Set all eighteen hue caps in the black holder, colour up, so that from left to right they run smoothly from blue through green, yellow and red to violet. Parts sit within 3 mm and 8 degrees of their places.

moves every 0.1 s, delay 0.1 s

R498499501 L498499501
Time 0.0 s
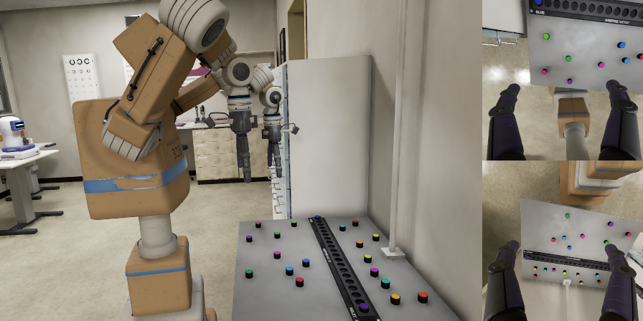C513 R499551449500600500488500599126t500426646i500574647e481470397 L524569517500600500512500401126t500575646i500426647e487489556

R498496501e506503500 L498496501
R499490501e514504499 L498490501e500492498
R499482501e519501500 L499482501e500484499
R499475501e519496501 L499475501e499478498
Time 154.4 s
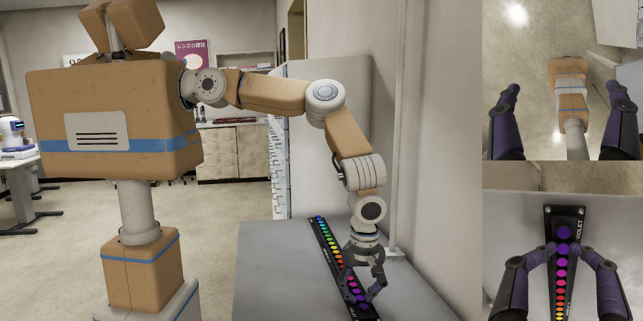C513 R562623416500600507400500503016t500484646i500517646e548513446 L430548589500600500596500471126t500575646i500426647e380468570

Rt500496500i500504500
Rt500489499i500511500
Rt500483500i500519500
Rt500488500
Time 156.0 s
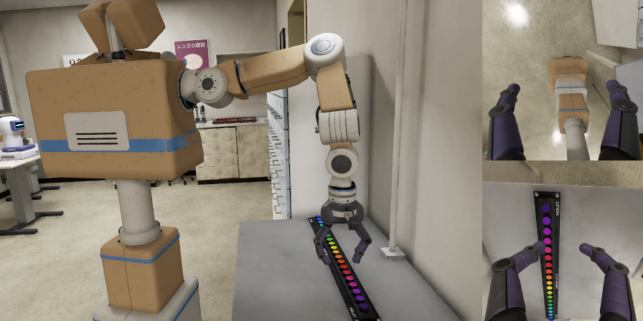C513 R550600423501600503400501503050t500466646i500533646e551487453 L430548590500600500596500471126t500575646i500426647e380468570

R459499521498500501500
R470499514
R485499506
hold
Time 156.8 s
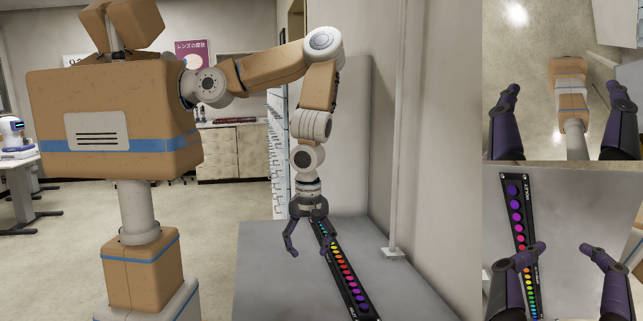C513 R535600431500600500400500503050t500466646i500533646e550483456 L430548589500600500596500471126t500575646i500426647e380467570

hold
hold
hold
hold
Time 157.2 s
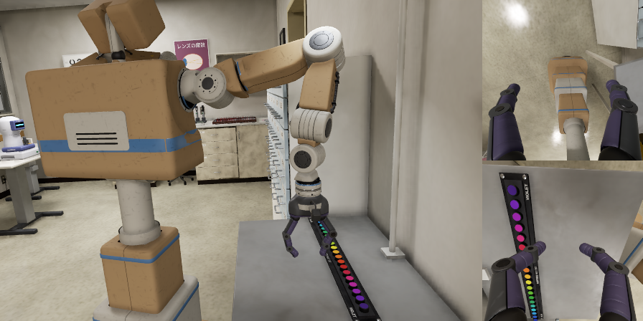C513 R535600431500600500400500503050t500466646i500533646e550483456 L430548589500600500596500471126t500575646i500426647e380468570

hold
hold
hold
hold
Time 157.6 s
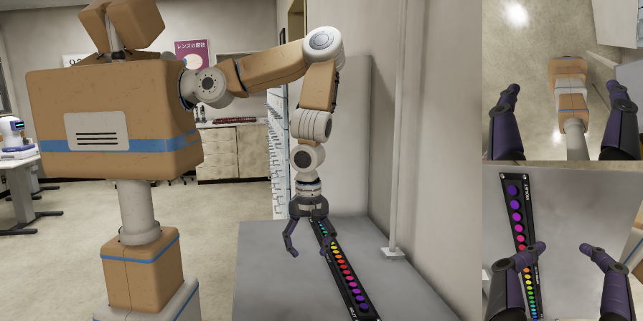C513 R535600431500600500400500503050t500466646i500533646e550483456 L430548589500600500596500471126t500575646i500426647e380468570

done
